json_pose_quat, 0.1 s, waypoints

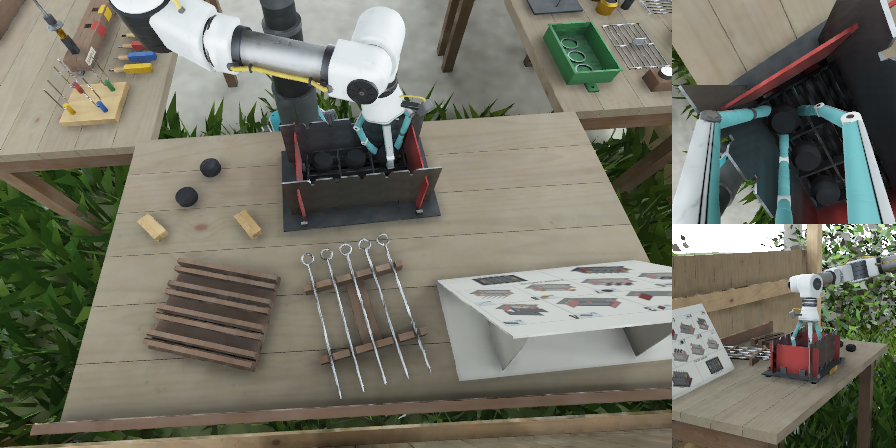R 583 79 67, 2 16 -99, 25 -96 -15, 44, tips 0 -28 199, 24 14 199, -25 15 199. Base. Camera 1012 -189 697, -43 13 -89, 36 93 -4
{"arm": {"position": [0.583, 0.079, 0.067], "rotation": [0.077, -0.989, -0.125, -0.018], "gripper": 0.044, "thumb": [0.000, -0.028, 0.199], "index": [0.024, 0.014, 0.199], "middle": [-0.025, 0.015, 0.199]}, "base": [0.000, 0.000, 0.000]}

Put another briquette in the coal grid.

{"arm": {"position": [0.582, 0.080, 0.069], "rotation": [0.075, -0.989, -0.128, -0.016], "gripper": 0.048, "thumb": [0.000, -0.031, 0.199], "index": [0.025, 0.015, 0.200], "middle": [-0.027, 0.016, 0.200]}}
